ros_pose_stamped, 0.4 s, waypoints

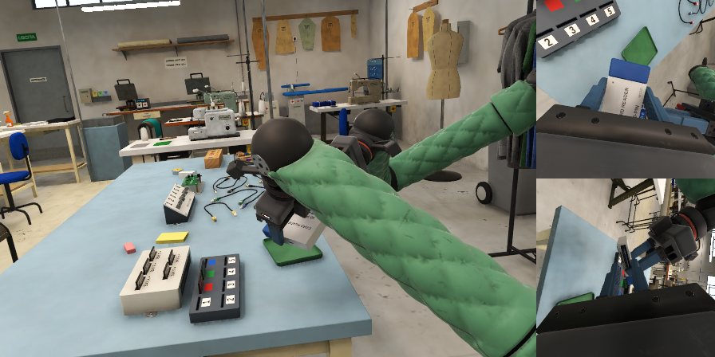R 752 135 176, 58 64 -50, 33 38 87, 20. L 823 167 143, 0 -61 -79, -58 -64 50, 62. Camera 817 817 404, 5 -97 -26, -100 -3 -8
right_pose: {position: {x: 0.7521, y: 0.1354, z: 0.1759}, orientation: {x: 0.307, y: 0.810, z: 0.464, w: 0.185}}
right_gripper: {position: 0.0202}
left_pose: {position: {x: 0.8231, y: 0.1670, z: 0.1429}, orientation: {x: 0.901, y: -0.289, z: 0.098, w: 0.309}}
left_gripper: {position: 0.0616}

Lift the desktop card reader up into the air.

right_pose: {position: {x: 0.7602, y: 0.1452, z: 0.1687}, orientation: {x: 0.308, y: 0.810, z: 0.464, w: 0.185}}
left_pose: {position: {x: 0.8231, y: 0.1672, z: 0.1433}, orientation: {x: 0.901, y: -0.289, z: 0.098, w: 0.309}}
left_gripper: {position: 0.0520}
